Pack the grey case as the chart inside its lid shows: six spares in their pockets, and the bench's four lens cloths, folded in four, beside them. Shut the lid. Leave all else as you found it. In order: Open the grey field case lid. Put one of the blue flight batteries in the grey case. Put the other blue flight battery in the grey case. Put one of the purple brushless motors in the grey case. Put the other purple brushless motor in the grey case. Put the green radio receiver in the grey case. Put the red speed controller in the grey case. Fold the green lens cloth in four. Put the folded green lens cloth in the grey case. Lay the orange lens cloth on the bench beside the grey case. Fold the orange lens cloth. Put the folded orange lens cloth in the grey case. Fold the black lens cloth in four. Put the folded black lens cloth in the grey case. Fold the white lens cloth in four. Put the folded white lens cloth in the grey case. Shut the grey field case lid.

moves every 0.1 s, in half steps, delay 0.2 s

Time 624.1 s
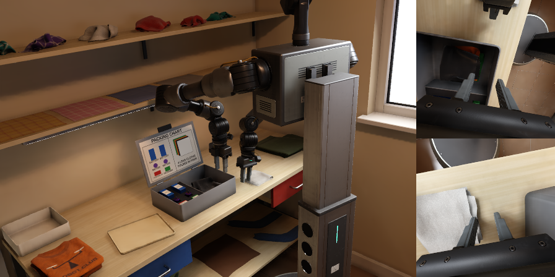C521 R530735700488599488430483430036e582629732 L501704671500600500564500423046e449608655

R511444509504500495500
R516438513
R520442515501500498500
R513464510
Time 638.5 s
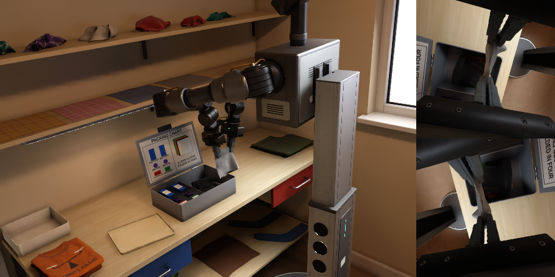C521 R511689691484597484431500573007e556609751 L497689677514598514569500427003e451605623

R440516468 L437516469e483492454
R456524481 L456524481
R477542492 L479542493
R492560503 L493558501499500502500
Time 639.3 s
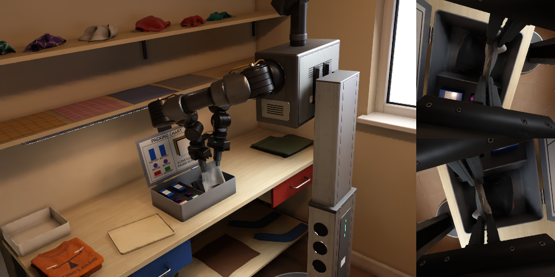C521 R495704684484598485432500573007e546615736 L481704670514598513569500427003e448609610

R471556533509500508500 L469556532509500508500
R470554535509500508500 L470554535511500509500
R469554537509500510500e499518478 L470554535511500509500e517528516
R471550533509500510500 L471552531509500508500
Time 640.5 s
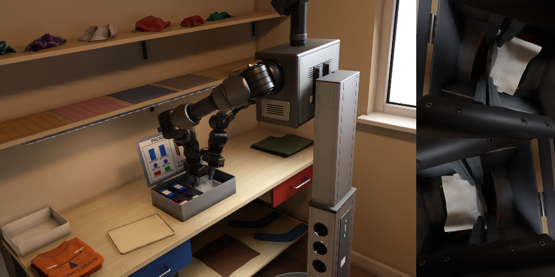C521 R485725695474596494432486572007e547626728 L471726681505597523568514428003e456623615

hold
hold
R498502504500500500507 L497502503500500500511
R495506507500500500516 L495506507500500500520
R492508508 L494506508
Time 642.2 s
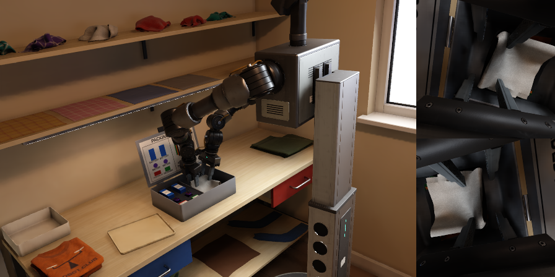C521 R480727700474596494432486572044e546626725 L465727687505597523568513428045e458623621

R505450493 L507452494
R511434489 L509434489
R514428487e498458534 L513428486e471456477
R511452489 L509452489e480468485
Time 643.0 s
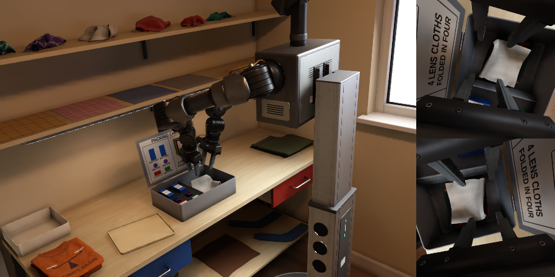C521 R482710698474596495432486572044e546617734 L467710684504597523568514428045e451613616

hold
L503500499
R501500498 L504500500
R501500498 L504500502
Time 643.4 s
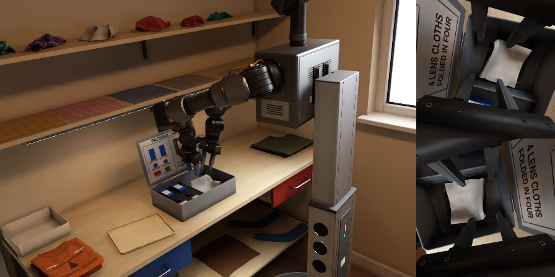C521 R482710699474596494432486572044e546616734 L467710685505597523568514428045e451613616

hold
hold
hold
R534480502489500500506 L500468489507498509526
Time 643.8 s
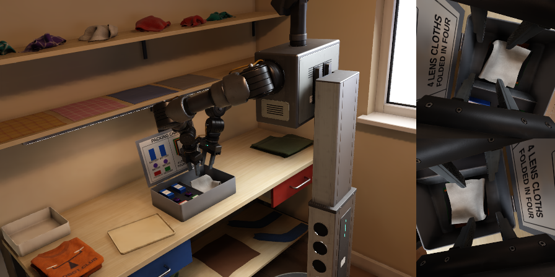C521 R482710698474596494432486572044e546616734 L468710685505597523568514428045e452613616

R569460506480500502500 L496440479515496522500
R587456511472500503500 L493424475517496527500
R586468508472500505500 L493426482517496527500
R581482509474500511500 L486426487518496525500e483464469
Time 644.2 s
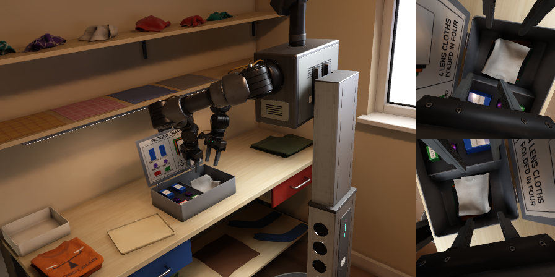C521 R491705699473595486432492573050e552616743 L467703682495596529567525430060e449611611

R573492507476500516500 L479428493518496525500
R570498508476500520500e619526557 L476430496518496525500
R570500508477500523500e627526550 L476432496517496527500
R570502510476500525500 L476430501515496526500
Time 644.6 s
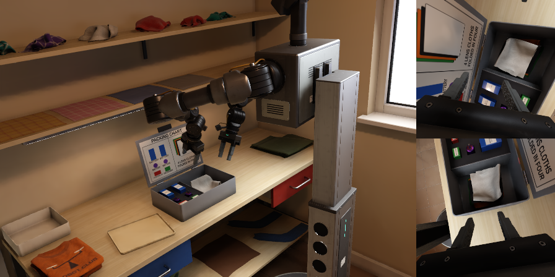C521 R507702701466589469433500574050e572619759 L464687679476588540562546436071e445604604

R568504509476500525500 L476430505516496524500
R566510509476500525500 L471432516515496522500
R563516510478500526500 L465436526513496521500
R561524509478500526500 L453438543511498520500e498466521
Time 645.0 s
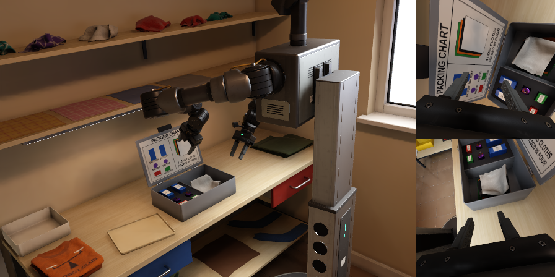C521 R521702703452575455432500574050e598624767 L458672680460578549554563444071e443598602

R556528511479500524500 L449444552510498517500
R538520508487500516500 L465464537507498509500
L487486514
hold
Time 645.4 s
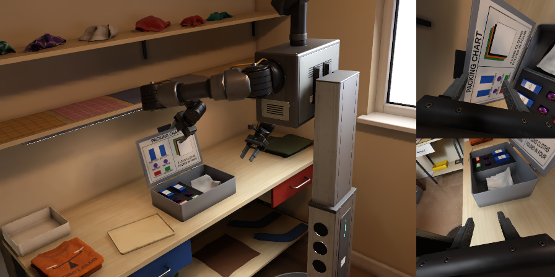C521 R533707705440559445432500574050e620630767 L449660688450568554546574451071e443592605

hold
hold
hold
hold
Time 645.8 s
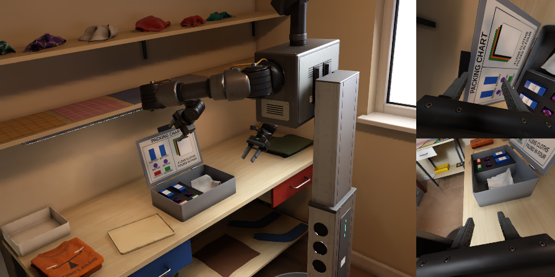C521 R534708705439557445432500574050e623631766 L448660689450567554546574451071e443591605

R501500503 L502500501
hold
hold
hold
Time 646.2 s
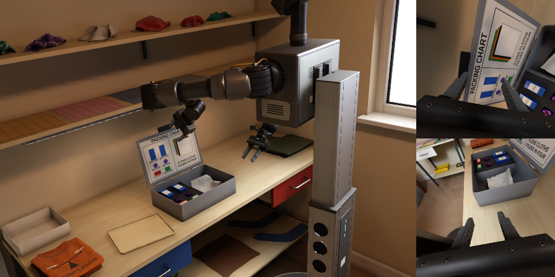C521 R534708705440557445432500574050e622631766 L449660689450567554546574451071e443591605

hold
L482498521500500500516
L466498540
L456498547
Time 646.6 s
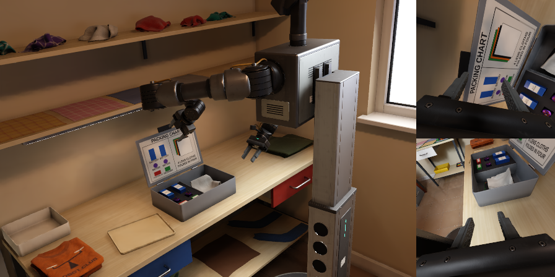C521 R534708705440557445432500574050e622631766 L449660689450567554546574451071e443591605

L459498546e503496514
L466498538e503496514
L476502527501500503494e502498512
L481504520
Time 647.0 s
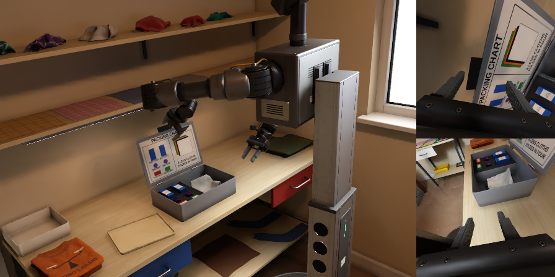C521 R534708705440557445432500574050e622631766 L440659699450567554546574451087e443591608

L483504519
L488502512
hold
hold
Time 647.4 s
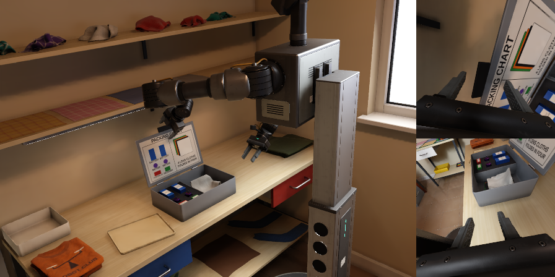C521 R534708705440557445432500574050e622631766 L436660703449567554546574451081e444591610

L501498498500500500484
hold
hold
hold
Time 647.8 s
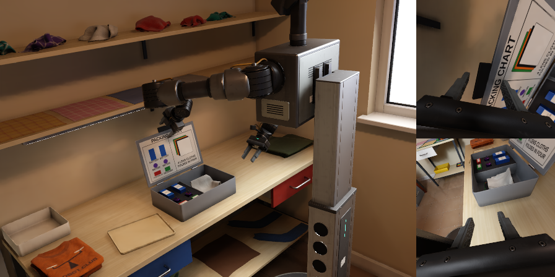C521 R534708705440557445432500574050e622631766 L435660704449567554546574451065e444591610

L500500500500500500486
hold
hold
hold
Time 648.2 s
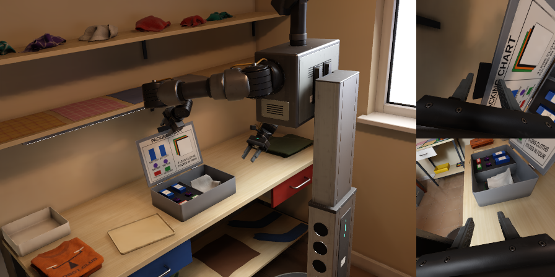C521 R534708705440557445432500574050e622631766 L435660704449567554546574451051e444591610

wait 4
L499500497
hold
hold
hold
L505498493500500500497
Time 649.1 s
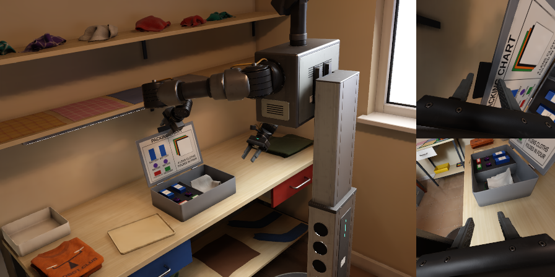C521 R534708705440557445432500574050e622631766 L435660703449567554546574451051e444591610

L512494488501500498493
L516490483
L519490480498500499495
L521490476
L525492472498502499494
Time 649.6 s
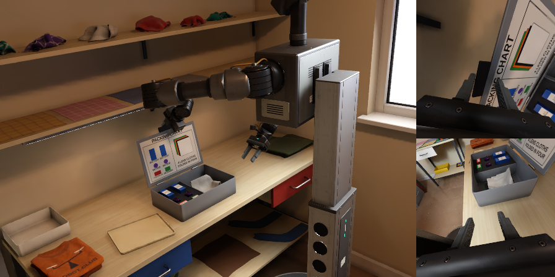C521 R534708705440557445432500574050e622631766 L437659701449567554546574451044e444591608

L529492469499504497500
L535496465497506497495
L539498460496510498500e493488480
L540500458496512498500
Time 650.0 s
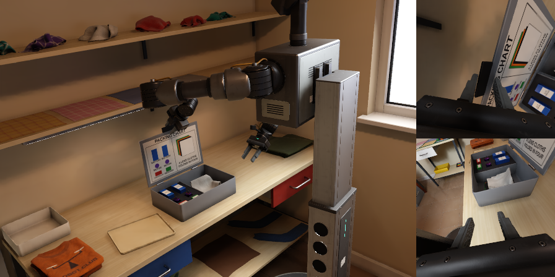C521 R534708705440557445432500574050e622631766 L442657696450568554546574450034e443590606

L542502457497512497500
L546504454499514497500
L547508451498516499500
L547512451496514498497
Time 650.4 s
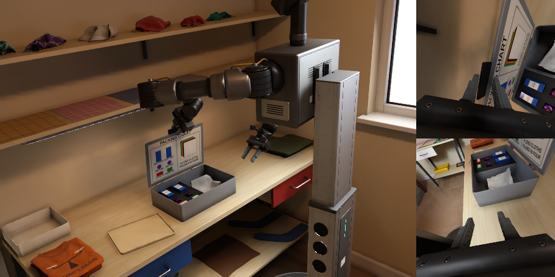C521 R534708705440557445432500574050e622631766 L451656687456569557543572445029e442588601

L546518454498514499500
L547522457498514499500
L545528456500512500500e505536448
L542532457500510500500
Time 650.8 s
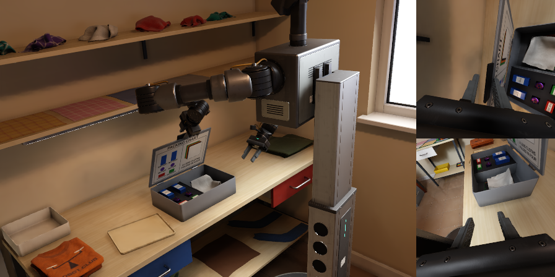C521 R534708705440557445432500574050e622631766 L461659677462570560537571440028e441592592

L540536456
L541538459501502498500
L540542463
L536546466e557614396
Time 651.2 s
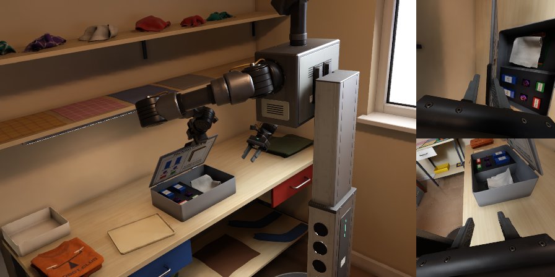C521 R534708705440557445432500574050e622631766 L470665668466571562533571437026e443601582

L531546468e577618391
L527546468e588612401
L523548471e598604418
L523554473501500503503e606598430
